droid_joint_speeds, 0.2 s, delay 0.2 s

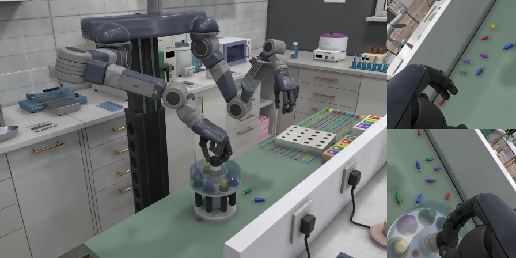R joints 43 96 -107 92 95 -36 2, 538 -114 187, 0 0 -100, 70 71 0, 21, tips 14 28 124, 23 64 125, 7 65 125, -10 43 56, -22 42 51. L joints 29 36 -6 112 31 -115 -22, 462 281 248, 0 0 -100, -94 35 0, 46, tips 15 -16 125, 24 -77 126, 6 -77 126, -10 -40 66, -21 -39 60. Torso joints 705. Base. Camera 1277 -729 677, -75 54 -38, 59 80 -2

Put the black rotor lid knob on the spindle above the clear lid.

[-0.22, 0.01, 0.05, 0.26, -1.19, -0.78, 2.24, 0.93, 0.006, -0.001, 0.000, 0.000, 0.000, 0.000, 0.000, 0.000, 0.000, 0.000, 0.000, 0.000, 0.000, 0.000, 0.000, 0.00, 0.01, 0.00, 0.00, 0.00, -0.01, 0.00, 0.51, 0.000, 0.000, 0.000, 0.000, 0.000, 0.000, 0.000, 0.000, 0.000, 0.000, 0.000, 0.000, 0.000, 0.000, 0.000, -0.002, 0.000, 0.000, 0.00]
